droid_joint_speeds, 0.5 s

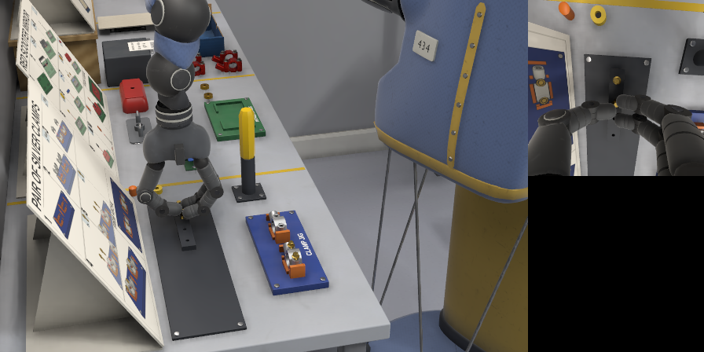R joints 123 30 -126 121 -61 16 20, 651 -132 28, -1 0 -100, -91 42 1, 0, tips 0 -11 158, 15 9 160, -15 9 159. Torso joints 515. Base. Camera 1287 977 813, -52 -70 -49, -80 60 -2

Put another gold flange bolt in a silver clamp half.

[0.13, -0.03, 0.09, 0.06, -0.03, 0.14, 0.11, 1.00, 0.000, 0.002, 0.001, 0.000, -0.003, 0.001, 0.000, 0.000, 0.000, 0.001, 0.000, 0.000, 0.000]
